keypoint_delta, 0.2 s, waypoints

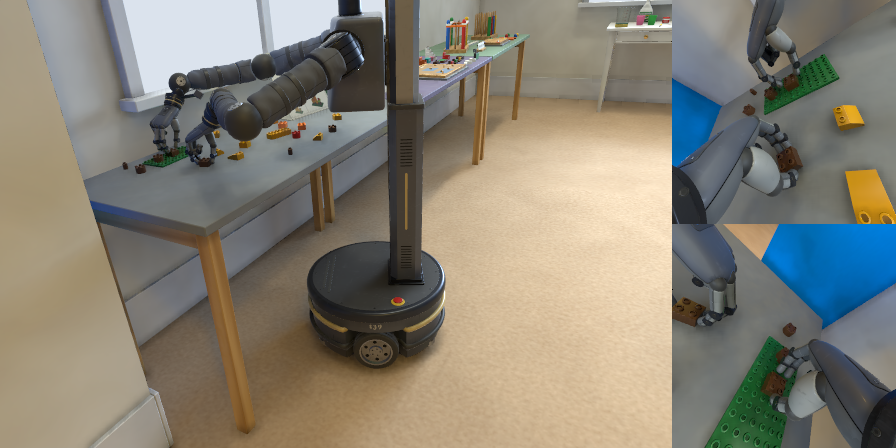R -604 467 1623, -3 100 0, -48 -1 -88, 32, tips 14 22 124, 23 69 125, 6 69 125, -10 42 56, -22 41 51. L -462 486 1515, 0 100 1, 98 0 -20, 31, tips 15 -22 124, 24 -68 125, 7 -69 125, -10 -40 66, -21 -39 60. Base. Camera 1266, -3 44 90, 100 6 0

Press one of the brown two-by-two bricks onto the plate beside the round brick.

R510474516513499511490499492t500493500i500507500m500507500r500500504l500500503 L500500500494500501506500499t500499500i500503500m500505500r500500500l500500500 B500500500
